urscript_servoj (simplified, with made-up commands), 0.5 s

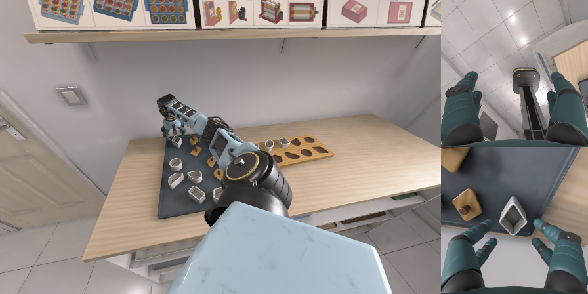R joints 54 53 -30 46 -132 81 116, 548 -616 74, 18 -19 -96, 72 69 0, 60, tips 19 -38 131, 19 38 131, -19 38 131, -19 -38 131. L joints 120 31 -106 71 -66 98 -52, 545 190 312, 0 0 -100, 0 -100 0, 112, tips 19 66 131, 19 -66 131, -19 -66 131, -19 66 131. Torso joints 732. Base. Head -70 42. Camera 83 -80 579, 25 -70 -67, -94 -34 0
right: servoj([0.9367, 0.9303, -0.5168, 0.8095, -2.3092, 1.4179, 2.0322])
right: rq_move(119)
right: set_thumb([0.019, -0.038, 0.131])
right: set_index([0.019, 0.038, 0.131])
right: set_middle([-0.019, 0.038, 0.131])
right: set_ring([-0.019, -0.038, 0.131])
left: servoj([2.0968, 0.5422, -1.8570, 1.2375, -1.1504, 1.7150, -0.9091])
left: rq_move(0)
left: set_thumb([0.019, 0.066, 0.131])
left: set_index([0.019, -0.066, 0.131])
left: set_middle([-0.019, -0.066, 0.131])
left: set_ring([-0.019, 0.066, 0.131])
set_torso([0.732])
set_base([0.000, 0.000, 0.0000])
set_head([-1.2258, 0.7333])

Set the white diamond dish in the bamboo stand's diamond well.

right: servoj([0.9089, 0.9260, -0.5144, 0.8010, -2.3056, 1.3798, 2.0500])
right: rq_move(141)
right: set_thumb([0.019, -0.033, 0.131])
right: set_index([0.019, 0.033, 0.131])
right: set_middle([-0.019, 0.033, 0.131])
right: set_ring([-0.019, -0.033, 0.131])
left: servoj([2.0961, 0.5414, -1.8570, 1.2354, -1.1501, 1.7154, -0.9103])
set_base([0.000, 0.000, 0.0001])
set_head([-1.2245, 0.7331])
